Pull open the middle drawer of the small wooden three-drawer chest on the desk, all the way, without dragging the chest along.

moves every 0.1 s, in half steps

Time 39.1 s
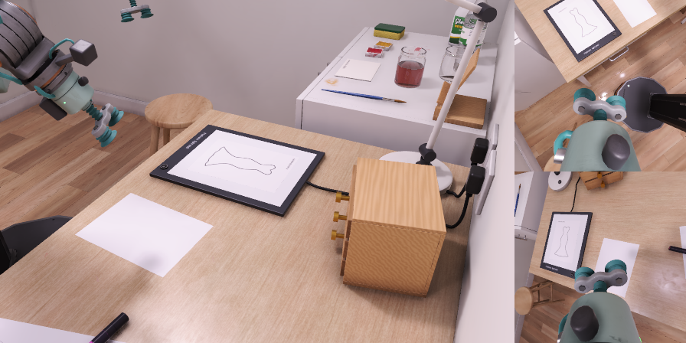C534 R442583403555582517501519402040e406480435 L424576529525586456405513471040e365499606

hold
R512502497500502496500
R531504492497502492500
R555510487496504486500
R573516485494506481500
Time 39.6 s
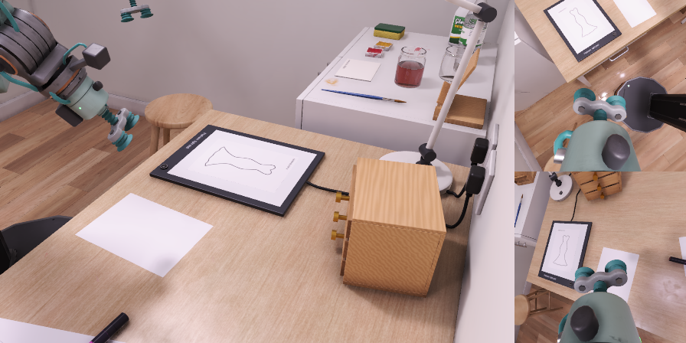C534 R450584401561578514500517402040e409482434 L423576529525586456405513471040e365499606

R582522482493508477500
R588526481493508477500e550544484
R590530479493508475500e555552487
R592534479491508475500e553556487
R592538479491508475500e551558488
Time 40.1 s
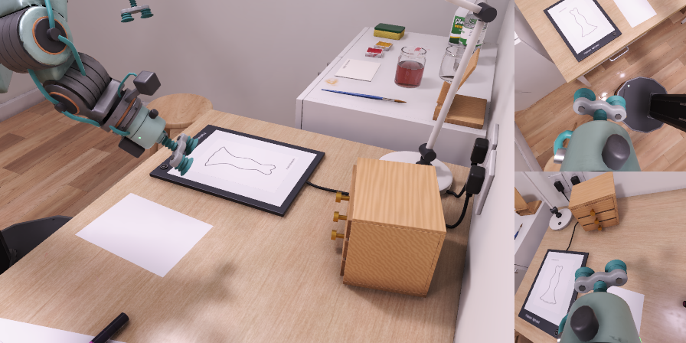C534 R472591396575565505496512401040e422495430 L424576529525587456405513471040e365500606

R590540479491508475500e549562488
R586544479491510475500e544562484
R586546481493510473500e531554458
R584548482493510473500e515550428
R582552480491510473500e509558410
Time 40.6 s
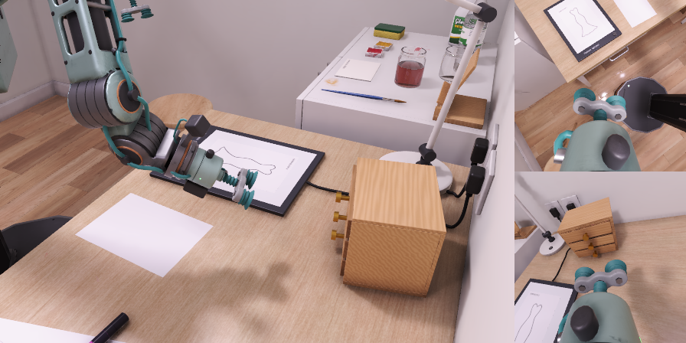C534 R496603391589546495491507401040e432510420 L424576529525586456405513471040e365500606

R580554480488510471500e508574404
R576558483488510469500e509594406
R567554484490510471500e506604421
R553546485491510475500e505598445
R537536489491510479500e506580471
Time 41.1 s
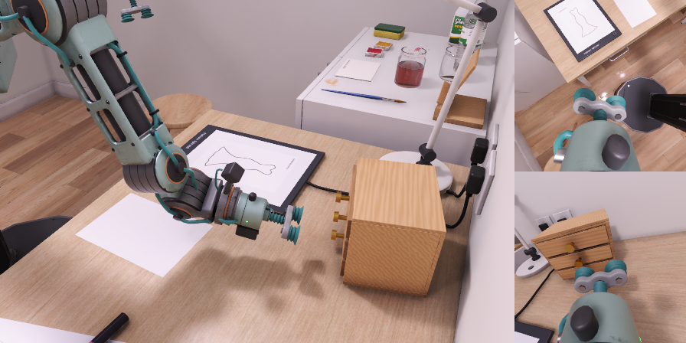C534 R517619387597519482482501402040e434534399 L424576528525587457405513471040e365500606

R523526493494508483500e509560493
R514516496497504488500e508542501
R506510499497502494500e501524496
R502504500498500496500e500512496
R500502500500500498500
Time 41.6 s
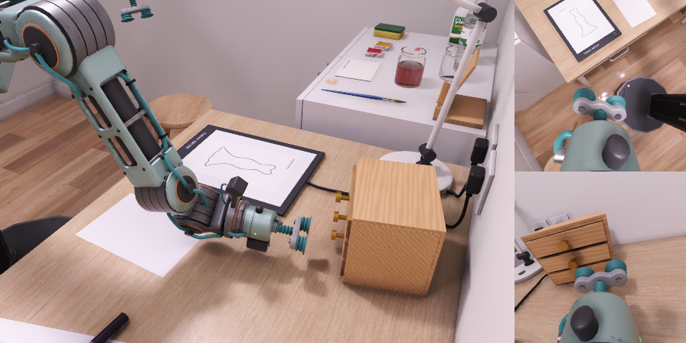C534 R519622386597510479479500402040e435544397 L424576529525587456405513471040e365500606

hold
hold
R502500500
R512498497500500498500
R523496491499500494500
R537498489497500490500
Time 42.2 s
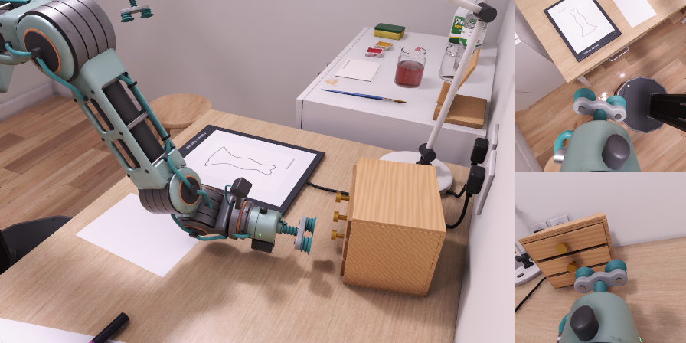C534 R522622385597508479478500402040e436546397 L423576529525587456405513471040e365500606

R545498488497500490500
R541498491497500490500e499542494
R535498492499500490500
R527498493
R520498496500498498460
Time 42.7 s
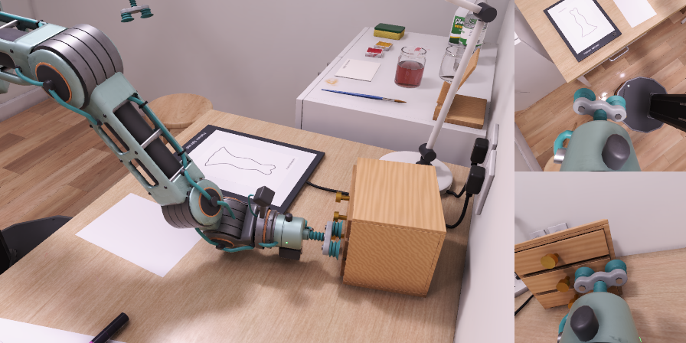C534 R533622382598500478478500402040e436556398 L424576529525587456405513471040e365500606

R512498499
R508500499
hold
hold
hold
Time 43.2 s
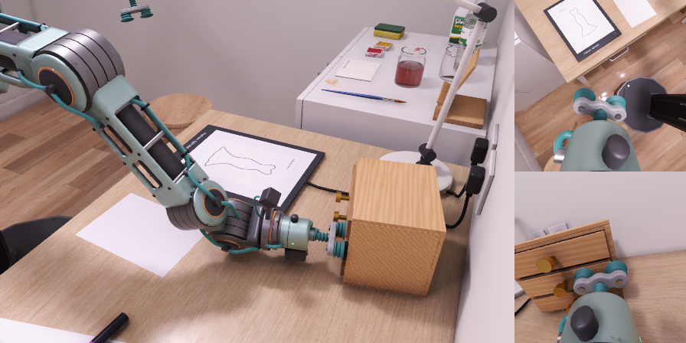C534 R534621382598500479479500402000e436558398 L423576529525587456405513471040e365500606

hold
hold
R500500500
R498502500
R492504501
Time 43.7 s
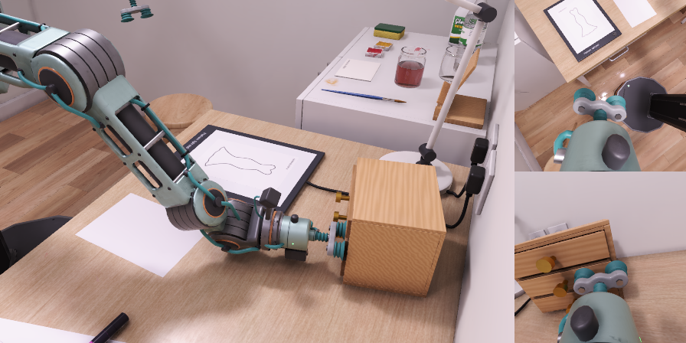C534 R534621382598500480480500402000e436558398 L424576529525587456405513471040e365500606

R486504504
R482502504
R477502507
R473502507
R471502508
